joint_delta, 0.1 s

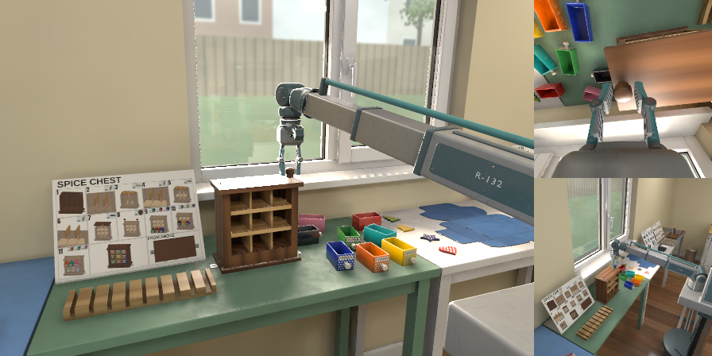R joints -17 103 164 164 0 -103 -158, 785 224 1082, 0 0 -100, 9 100 0, 36. Torso joints 640. Base. Camera -250 652 1318, 92 -31 -23, -32 -95 0

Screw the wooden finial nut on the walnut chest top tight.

R500500500500500500392482
